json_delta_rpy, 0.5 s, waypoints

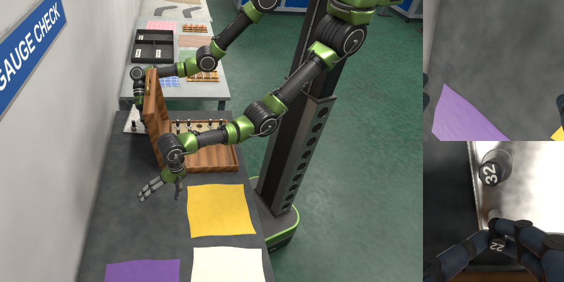R 622 -312 59, -7 21 -98, -43 -89 -16, 6, tips 0 -11 145, 12 11 147, -12 12 147. L 727 220 135, 48 0 -88, -88 0 -48, 126, tips 0 75 145, 12 -74 147, -12 -74 147. Base. Camera 919 875 1015, -38 -65 -66, -89 45 7

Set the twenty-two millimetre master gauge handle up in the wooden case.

{"right": {"position": {"x": -8.6, "y": -50.3, "z": 30.8}, "grip": 0.00, "thumb": {"thumb_x": 0.0, "thumb_y": 11.5, "thumb_z": -4.4}, "index": {"index_x": 0.0, "index_y": -11.9, "index_z": -4.9}, "middle": {"middle_x": 0.0, "middle_y": -11.5, "middle_z": -5.0}}, "left": {"position": {"x": -0.1, "y": 0.1, "z": 0.0}}, "base": {"forward": -0.1, "left": -0.1, "turn_left": 0.0}}
